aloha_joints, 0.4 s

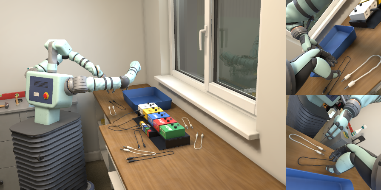R joints 82 51 -43 58 156 -129 -40, 593 -230 151, 0 0 -100, -42 91 0, 20, tips 13 23 105, 20 56 106, 5 56 105. L joints 134 19 -107 90 94 -42 78, 487 -173 150, 0 0 -100, -72 69 0, 20, tips 13 -23 104, 20 -56 105, 6 -55 106. Torso joints 156. Base. Camera -1326 -1651 804, 80 52 -29, 53 -85 -5
[2.340, 0.338, -1.870, 1.576, 1.646, -0.731, 1.362, 0.25, 0.013, -0.023, 0.104, 0.020, -0.056, 0.105, 0.006, -0.055, 0.106, 1.434, 0.883, -0.749, 1.012, 2.719, -2.249, -0.699, 0.25, 0.013, 0.023, 0.105, 0.020, 0.056, 0.106, 0.005, 0.056, 0.105, 0.156, 0.000, 0.000, 0.000]

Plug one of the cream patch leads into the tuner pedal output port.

[2.237, 0.270, -1.914, 1.590, 1.405, -0.686, 1.514, 0.25, 0.013, -0.022, 0.104, 0.020, -0.056, 0.105, 0.006, -0.055, 0.106, 1.436, 0.881, -0.751, 1.010, 2.722, -2.253, -0.699, 0.25, 0.012, 0.023, 0.105, 0.020, 0.055, 0.106, 0.005, 0.055, 0.105, 0.156, 0.000, 0.000, 0.000]
